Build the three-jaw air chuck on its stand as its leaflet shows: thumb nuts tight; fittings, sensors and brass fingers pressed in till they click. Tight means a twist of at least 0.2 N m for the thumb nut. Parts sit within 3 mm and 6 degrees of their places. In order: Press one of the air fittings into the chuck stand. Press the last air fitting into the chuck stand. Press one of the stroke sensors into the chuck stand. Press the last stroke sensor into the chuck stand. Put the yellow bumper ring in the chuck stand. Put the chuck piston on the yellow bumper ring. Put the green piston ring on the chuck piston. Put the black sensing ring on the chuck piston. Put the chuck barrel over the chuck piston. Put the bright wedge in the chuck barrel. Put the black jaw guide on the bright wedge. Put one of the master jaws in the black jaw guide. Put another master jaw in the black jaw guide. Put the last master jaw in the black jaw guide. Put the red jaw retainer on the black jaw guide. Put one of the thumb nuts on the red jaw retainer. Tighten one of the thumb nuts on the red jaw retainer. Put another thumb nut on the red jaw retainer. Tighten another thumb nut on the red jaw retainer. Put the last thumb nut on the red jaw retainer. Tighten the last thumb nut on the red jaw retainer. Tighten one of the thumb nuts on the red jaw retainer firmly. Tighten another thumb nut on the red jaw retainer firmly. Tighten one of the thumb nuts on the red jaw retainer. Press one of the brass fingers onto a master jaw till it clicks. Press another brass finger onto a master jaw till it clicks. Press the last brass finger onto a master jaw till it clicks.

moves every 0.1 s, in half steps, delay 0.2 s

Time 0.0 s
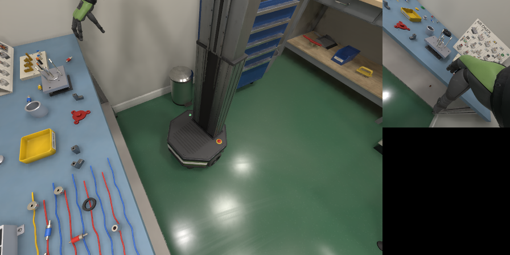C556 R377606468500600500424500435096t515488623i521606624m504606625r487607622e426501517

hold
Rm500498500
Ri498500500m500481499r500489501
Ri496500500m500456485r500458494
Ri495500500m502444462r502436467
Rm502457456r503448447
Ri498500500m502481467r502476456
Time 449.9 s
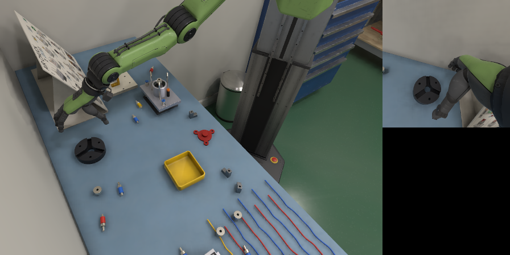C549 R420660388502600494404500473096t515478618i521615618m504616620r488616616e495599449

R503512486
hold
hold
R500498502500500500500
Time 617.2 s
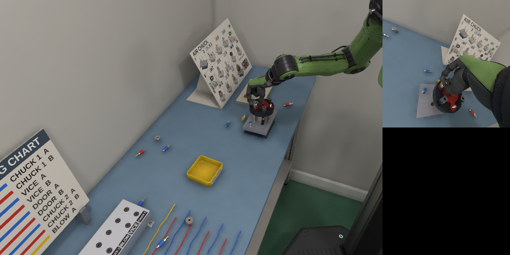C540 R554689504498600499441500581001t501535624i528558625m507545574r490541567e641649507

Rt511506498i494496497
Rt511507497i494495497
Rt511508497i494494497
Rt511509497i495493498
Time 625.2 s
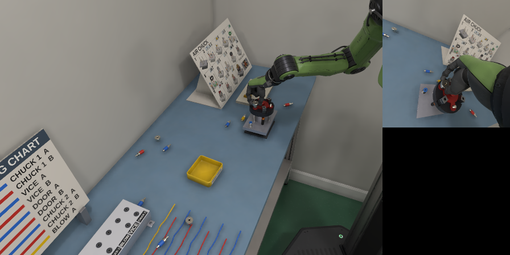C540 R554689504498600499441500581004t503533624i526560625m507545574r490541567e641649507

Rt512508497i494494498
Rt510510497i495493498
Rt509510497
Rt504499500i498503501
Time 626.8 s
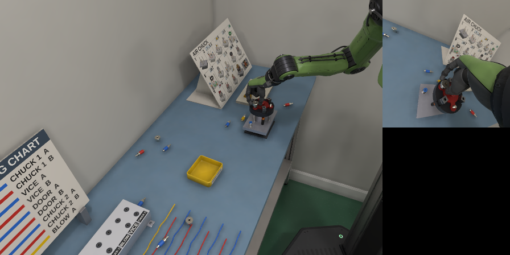C540 R554689504498600499441500581001t501535624i528558624m507545574r490541567e641649507

Rt510506499i495496498
Rt511506498i494496497
Rt512507498i493496497
Rt512508497i493495497
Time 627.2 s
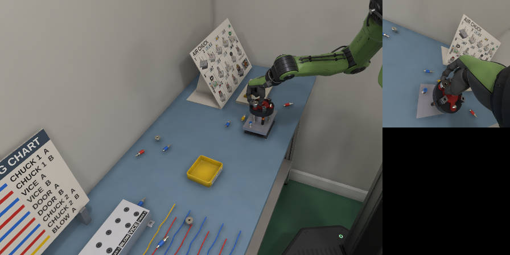C540 R554689504498600499441500581004t503533624i526559625m507545574r490541567e641649507

Rt511509497i494493498
Rt510510497
Rt505500500i498502501
Rt503497500i499505501
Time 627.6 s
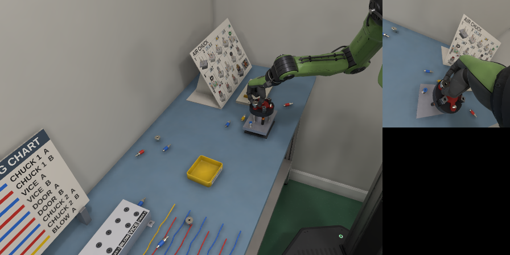C540 R554689504498600499441500581010t513529624i516564625m507545574r490541567e641649507

R498500499t502496500i499506500
Rt498497500i502504500
Rt490499500i508501500
Rt485504500i514496500
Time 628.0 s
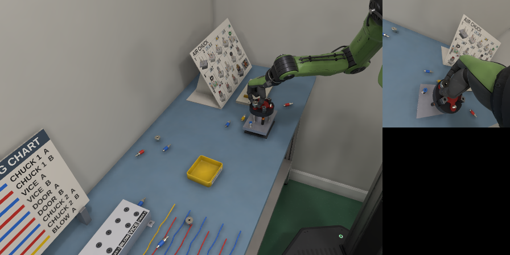C540 R554689504498600499441500581014t516527624i515567625m507545574r490541567e641649507

Rt484508500i515493500
Rt491509499i509492499
Rt499509499i501491499
Rt507510499i495490498
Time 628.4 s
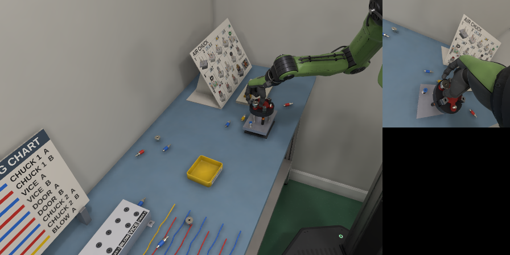C540 R554689504498600499441500581010t500530625i530565625m507545574r490541567e641649507

Rt509510499i494490498
Rt509506500i496495499
Rt509505499i496496498
Rt510505499i495496498
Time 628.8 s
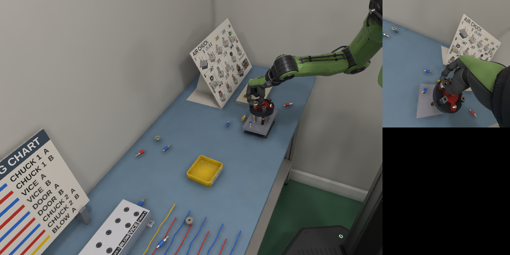C540 R554689504498600499441500581000t501536624i528557625m507545574r490541567e641649507

Rt511505498i494496497
Rt512506498i494496497
Rt512507497i494495497
Rt511509498i494494498
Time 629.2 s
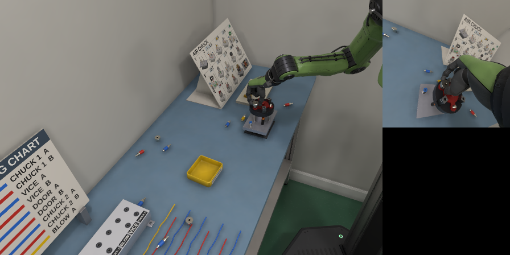C540 R554689504498600499441500581005t504533624i525560625m507545574r490541567e641649507

Rt510510497i495493498
hold
Rt504499499i498503500
Rt503496499i499506500
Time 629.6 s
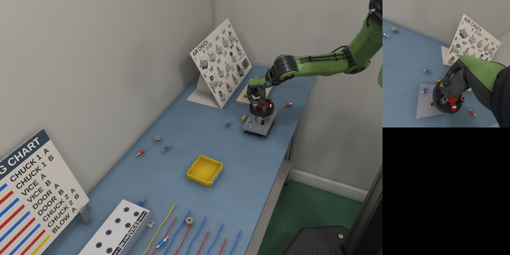C540 R554689504498600499441500581010t513529624i517564625m507545574r490541567e641649507

Rt501496500i500506500
Rt494498500i506504500
Rt486502500i512499500
Rt483506500i515494500
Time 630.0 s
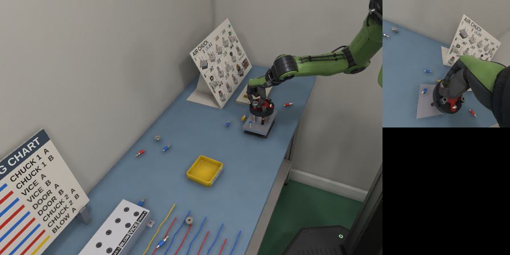C540 R554689504498600499441500581015t517526624i515568625m507545574r490541567e641649507

Rt488508500i511492500
Rt496509500i504491500
Rt504510500i497490499
Rt508511499i494489497
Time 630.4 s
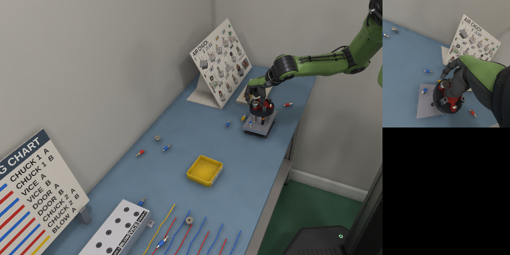C540 R554689504498600499441500581010t500530624i530565625m507545574r490541567e641649507

Rt509507500i495493498
Rt509506499i496496498
Rt510505499i496496498
Rt511505499i495496498
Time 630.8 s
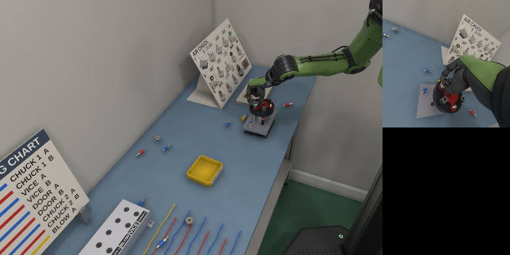C540 R554689504498600499441500581001t501536624i528557625m507545574r490541567e641649507

Rt511506498i494496498
Rt511507498i493495498
Rt511508497i493494497
Rt511509497i495493497
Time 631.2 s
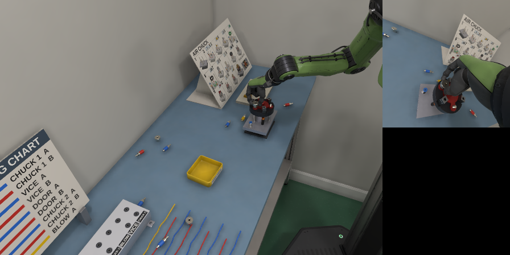C540 R554689504498600499441500581006t505532625i524561625m507545574r490541567e641649507

hold
Rt505500499i498503500
Rt503497500i498506501
Rt502496500
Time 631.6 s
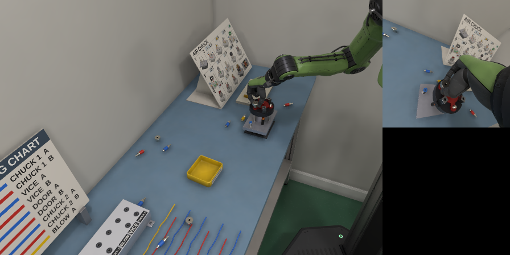C540 R554689504498600499441500581010t514529624i516563625m507545574r490541567e641649507

Rt497497500i503504500
Rt490500500i510500500
Rt484505500i515496500
Rt485508500i514493500
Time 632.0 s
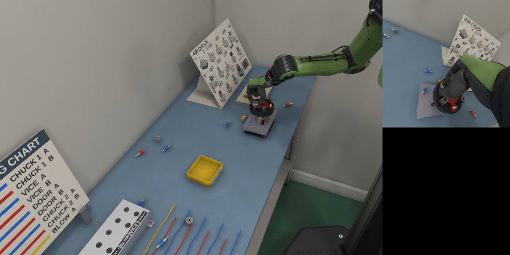C540 R554689504498600499441500581016t516526624i515569625m507545574r490541567e641649507

Rt492509499i507492499
Rt501510499i499491498
Rt507511499i494489498
Rt509507500
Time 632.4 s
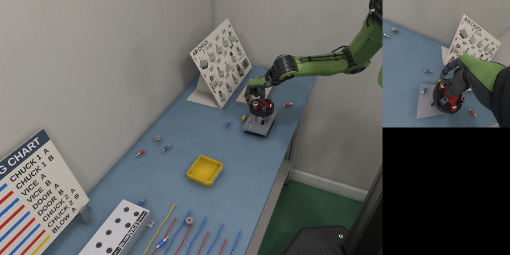C540 R554689504498600499441500581005t499533624i531562625m507545574r490541567e641649507

Rt509506500i496495499
Rt509505499i496496498
Rt510505499i495496498
Rt511506498i494496497
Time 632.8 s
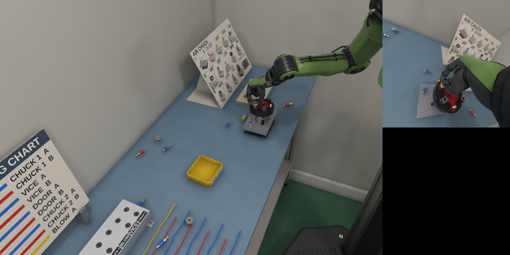C540 R554689504498600499441500581001t501535624i528558625m507545574r490541567e641649507

Rt512507498i494496497
Rt512508497i494495497
Rt511509497i494494498
Rt510510497
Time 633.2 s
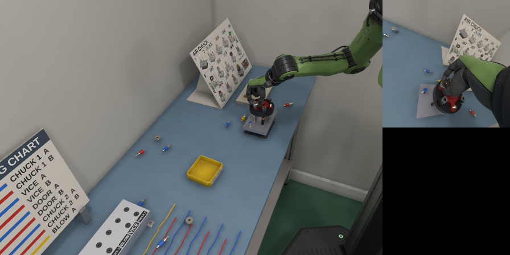C540 R554689504498600499441500581007t506531624i522562625m507545574r490541567e641649507

R498500499t506500500i497502501
Rt503498500i498504501
Rt502496500i499506500
Rt499497500i500504500
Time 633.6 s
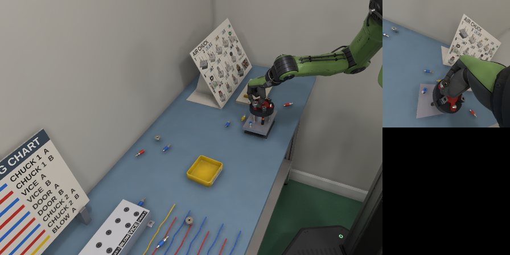C540 R554689504498600499441500581011t515529624i515565625m507545574r490541567e641649507

Rt493499500i507502500
Rt486503500i513497500
Rt484507500i515493500
Rt489508499i510492499
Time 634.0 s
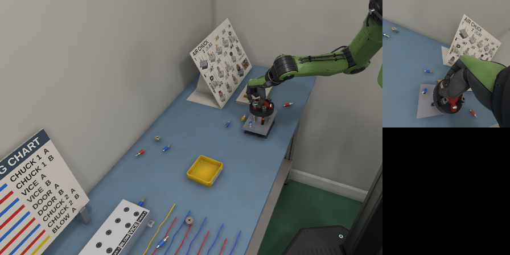C540 R554689504498600498441500581017t514526624i516569625m507545574r490541567e641649507

Rt497509499i502492499
Rt505510499i496490498
Rt508510499i494490497
Rt509507500i496494499
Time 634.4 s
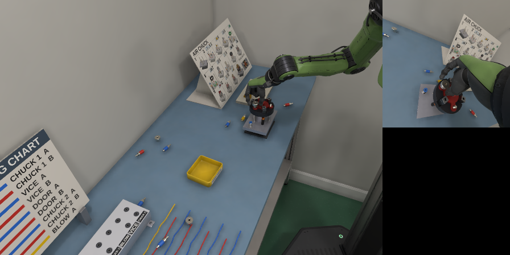C540 R554689504498600498441500581004t499534624i530560625m507545574r490541567e641649507

Rt509506500i496496499
Rt510505499i495496498
Rt511505498i495496497
Rt512506498i494496497
